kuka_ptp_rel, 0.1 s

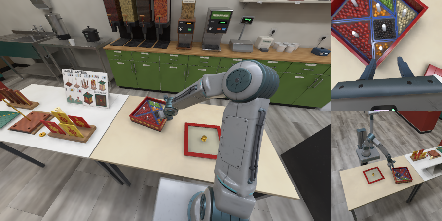R joints 7 33 42 119 -67 20 55, 526 255 961, 37 24 -90, 53 -85 -1, 52. Torso joints 552. Base. Camera 4 164 1566, 70 12 -71, 17 -99 0

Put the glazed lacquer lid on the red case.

PTP_REL {A1 2.87, A2 -1.36, A3 -0.04, A4 2.37, A5 0.39, A6 -1.81, A7 -1.59}
